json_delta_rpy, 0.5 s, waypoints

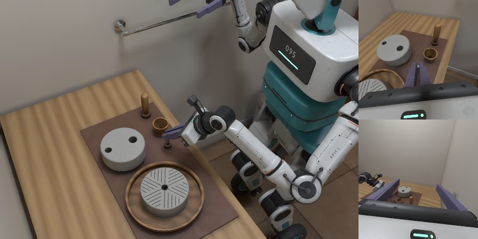R 329 -374 1196, 93 35 -7, 35 -94 -7, 128. L 535 -59 930, 43 -57 -70, -80 -60 0, 10. Base. Camera 836 663 1869, -29 -61 -74, -91 41 2

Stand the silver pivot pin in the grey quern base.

{"right": {"position": {"x": 0.0, "y": 0.2, "z": 0.1}}, "left": {"position": {"x": 55.9, "y": 114.2, "z": 55.0}, "rotation": {"roll": 0.4, "pitch": 0.3, "yaw": 17.6}, "grip": 0.00}}
